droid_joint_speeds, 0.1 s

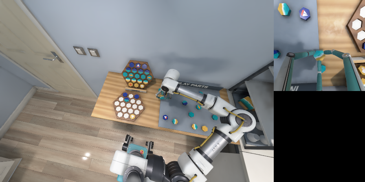R joints 121 36 -104 113 108 -84 12, 555 -97 66, 0 0 -100, 48 88 0, 35, tips 0 -24 199, 21 12 200, -20 12 200. Torso joints 270. Base. Camera 133 10 877, 46 13 -88, 26 -97 0

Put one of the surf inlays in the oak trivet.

[-0.02, -0.26, 0.19, 0.11, 0.09, 0.03, -0.98, 0.88, 0.000, 0.000, 0.000, 0.000, 0.000, 0.000, 0.000, 0.000, 0.000, 0.008, 0.000, 0.000, 0.00]
